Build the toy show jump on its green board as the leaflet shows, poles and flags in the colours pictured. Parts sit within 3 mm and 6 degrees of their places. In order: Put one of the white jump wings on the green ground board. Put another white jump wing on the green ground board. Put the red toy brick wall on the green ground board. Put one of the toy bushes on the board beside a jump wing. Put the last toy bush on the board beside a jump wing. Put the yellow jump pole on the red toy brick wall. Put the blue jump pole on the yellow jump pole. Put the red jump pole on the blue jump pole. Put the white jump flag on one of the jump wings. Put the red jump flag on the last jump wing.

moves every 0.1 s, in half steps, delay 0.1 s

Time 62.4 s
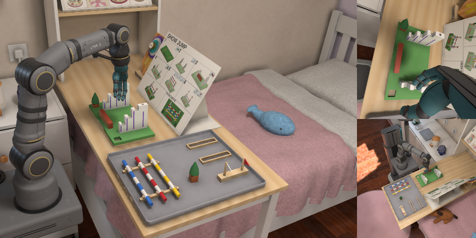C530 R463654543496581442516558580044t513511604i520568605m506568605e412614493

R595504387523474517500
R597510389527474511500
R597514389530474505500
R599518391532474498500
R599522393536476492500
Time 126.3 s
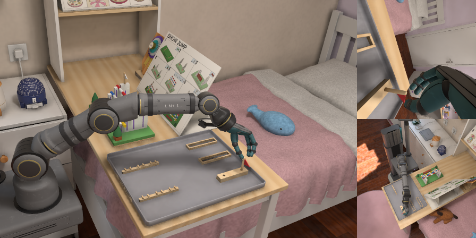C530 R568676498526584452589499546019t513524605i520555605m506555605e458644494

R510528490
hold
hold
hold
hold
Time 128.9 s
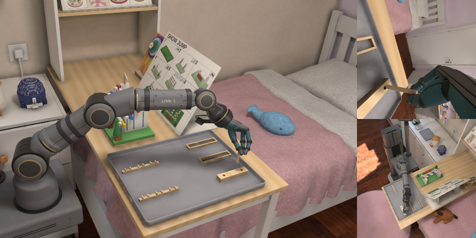C530 R564670500528582450588499547000t512532605i520542606m506543606e455640495

R407444571494496498500
R399444575494496498500
R395448575494498500500
R391452575494498500500
R390458577
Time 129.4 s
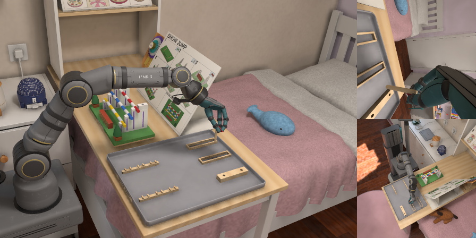C530 R542658516531579447587500549000t512532605i520542606m506543606e434622498

R390462577
R388466577498500502500
R388470577
R386476578
R386480578502502502500
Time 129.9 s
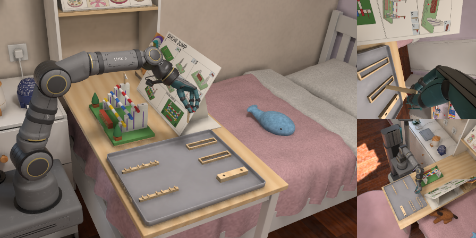C530 R519651531531578446587500550000t512532605i520542606m506543606e419616497

R384484578
R386486578504504502500
R389492573504504504500
R397498567504504504500
R411502556504504504500
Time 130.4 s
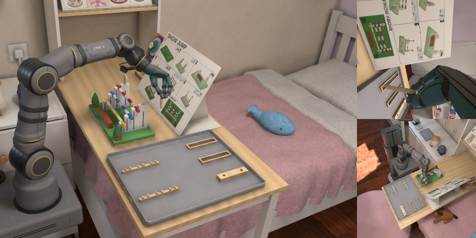C530 R495648546530580448587500549000t512532605i520542606m506543606e412614495

R426506548
R444508537504502504500
R459508526t502512496i500498499
R477512515
R488512509
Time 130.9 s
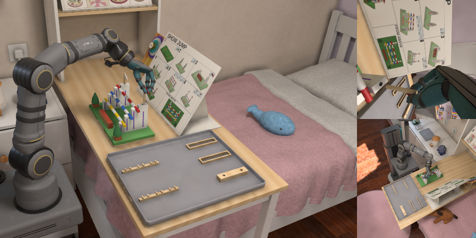C530 R483649554528581449588500548000t513532605i520542606m506543606e410614495

R498510504
hold
R502504500
hold
hold
hold
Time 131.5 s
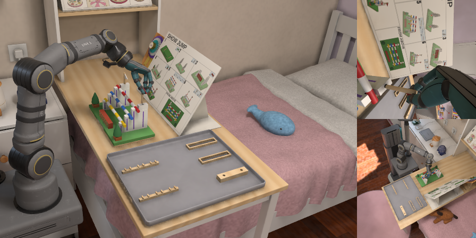C530 R482650554527582449588500547000t513532605i520542606m506543606e410614495

R504504500498514500500
R506504500496526498500
R506504500496526498500
hold
hold
hold
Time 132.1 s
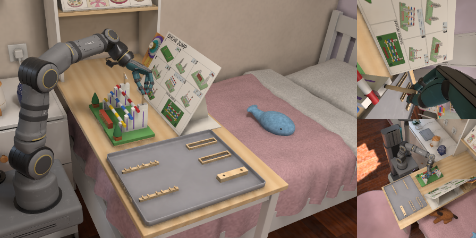C530 R482651554521580444593500536000t513532605i520542606m506543606e412615499

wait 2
R504502502
R504502502500500498500
hold
R502504500i499499500m499495497
R502508500
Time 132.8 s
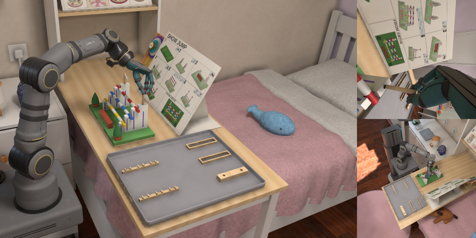C530 R483651554522580444593499536000t513532605i520542606m506543606e412615500

R502510500
R504512500
R504514500
R504518498
R502518498502498500500
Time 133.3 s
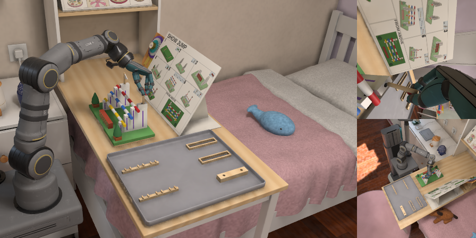C530 R483652554522580444593499536000t513533605i520544606m506544605e412615500

R502518498504498500500
R502516496506496498500
R502516496508496498500
R502512496508496498500
hold
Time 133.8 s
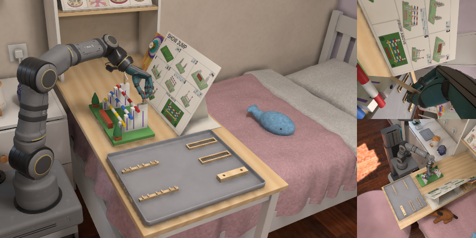C530 R482656554524582447593497538000t513534605i520544606m506544605e411615497

hold
hold
hold
R504494498
R504488498
R504482498
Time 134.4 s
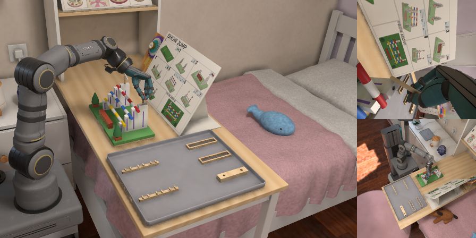C530 R482656554525582449592496538000t513534605i520544606m506544605e410615497

R502480500498500500500
R502482502488498501500
R502488502476494499500
R502492502468492500500
R500496502464492498500
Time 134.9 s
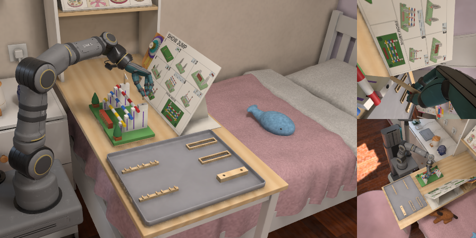C530 R482652554526578443592498540000t513534605i520544606m506544605e412615499

R500496504462492498500t501511496i499496498m499495498
R500498504462490498500
R500498504462490500500
R500500504464492500500
R502500502474494499500
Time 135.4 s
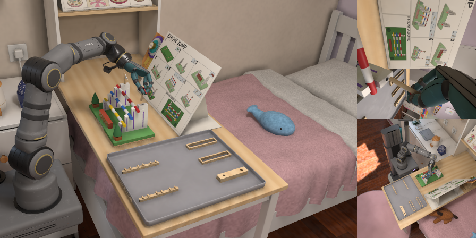C530 R482650554531561427589508545000t513533605i520543606m506543606e414617504

R502502502
hold
hold
hold
hold
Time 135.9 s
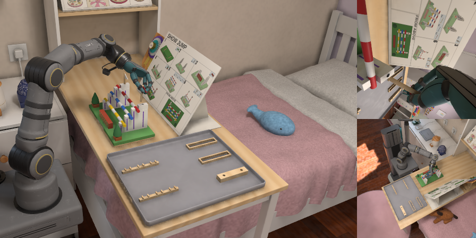C530 R482650554533554423588512546000t513533605i520543606m506543606e414617505

R504508500500508490500
R506514500497516482500
R506514500497516482500
hold
hold
hold
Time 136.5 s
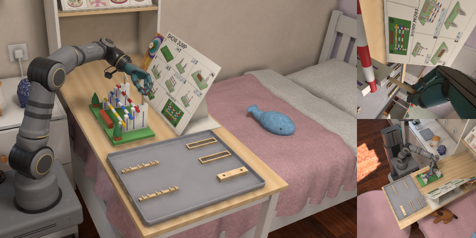C530 R482652554532550420592505539000t513533605i520543606m506543606e415618508

hold
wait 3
R504502500500502500500
R504504500
R504506500
R502510498
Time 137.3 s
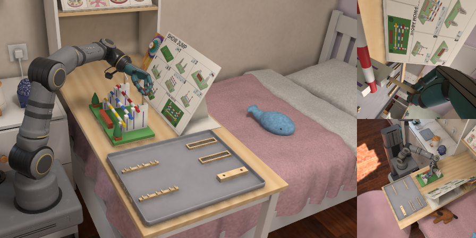C530 R482652554531550419592504538000t513533605i520543606m506543606e415619508

R502512498
R502514498
R504516500502498500500
R504516498
R502516498506498498500
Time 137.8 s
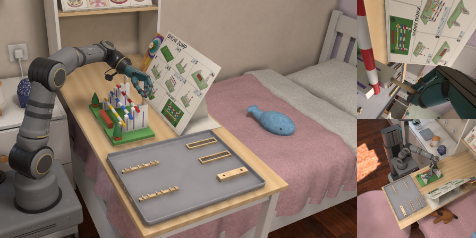C530 R482654554532550419592504539000t513533605i520543606m506543606e415619508

R502516496508496498500
R502516496510496498500
R502512496
R502508498504498500500
hold
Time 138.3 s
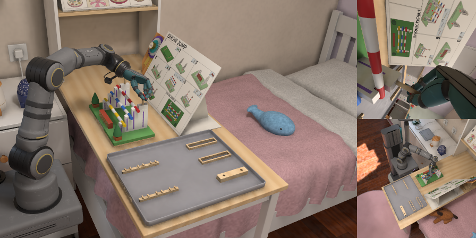C530 R482657554534553423591501540000t513533605i520543606m506543606e414618506

hold
hold
Rt501507498i500499500m499497499
Rt500501500i500499500m500499500
Rt500499500i500501500m500501500
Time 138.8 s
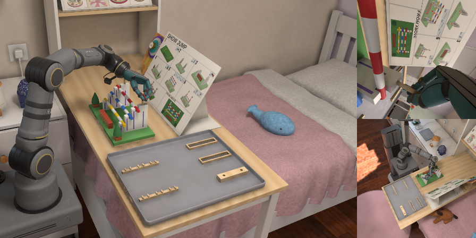C530 R482657554534554423591501541000t512533605i520543606m505544606e414617506

Rt500498500i500501501m500502500
Ri499502500m500502499
Rt500498500i499503501m500503500
Rt500494500i500509500m500507500
Rt500489500i500516500m500511500
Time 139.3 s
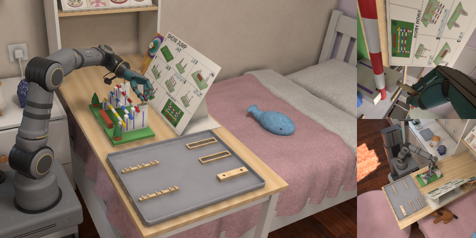C530 R482657554534554423591501541005t512529605i519546607m506548606e414618506

Rt501485499i500517499m500515499
Rt501482499i500518499m500517499
Rt500481500i501518500m500518500
Rt500486500i501514500m500514500
Rt500492500
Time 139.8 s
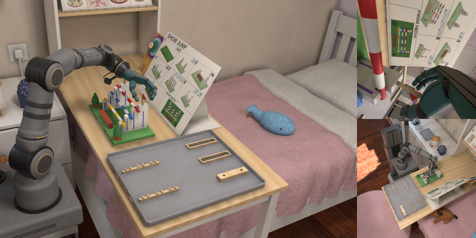C530 R482657554534554423591501541054t513506605i520572606m506572605e414617506

hold
R502498500
R502490502
R500484504502500500500
R500484502504500500500
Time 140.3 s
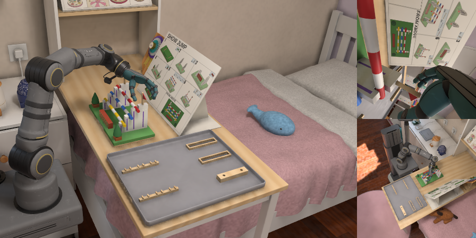C530 R482656554534554423591500541060t513503605i520575606m506575605e414617506

R504484494508498502500
R509482480518496503500
R516476461528496505500
R523470443536494506500
R529466427542494506500
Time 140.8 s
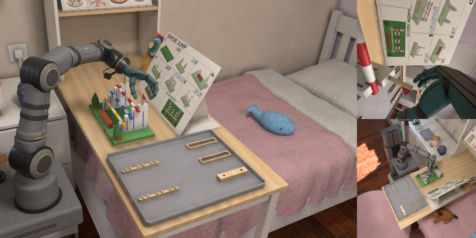C530 R483652551535562430591497542060t513502605i520575606m506575605e412616501

R532464412544494506500
R533466400540494506500
R537472390
R539480386504500502500
R539486390482504497500
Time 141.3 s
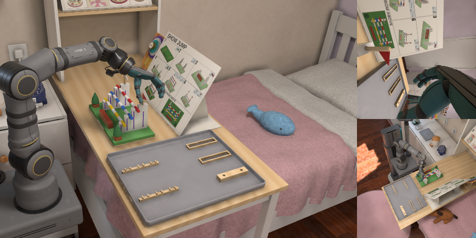C530 R490646530534579449589490544060t513502605i520575606m506575605e401613482

R537490398466506496500
R533488404458506494500
R532484410458506494500
R530482418462506494500
R527482429470506495500
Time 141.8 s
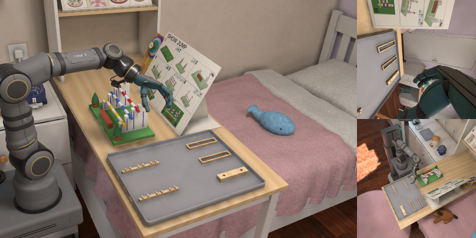C530 R497642511535562430590497543060t513502605i520575606m506575605e400613479

R521486445478504497500
R516490459486502499500
hold
hold
hold
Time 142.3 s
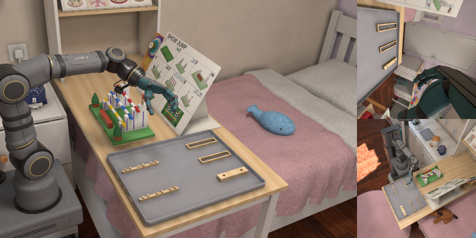C530 R499640503535554423591500541060t513502605i520575606m506575605e399613479

R504502498
hold
hold
hold
hold
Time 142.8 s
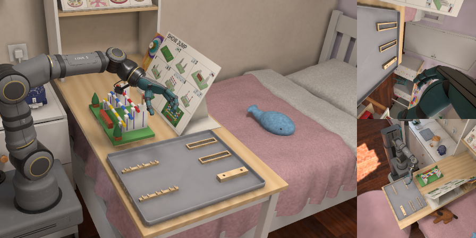C530 R499640502535554423591500541060t513502605i520575606m506575605e399613479

hold
hold
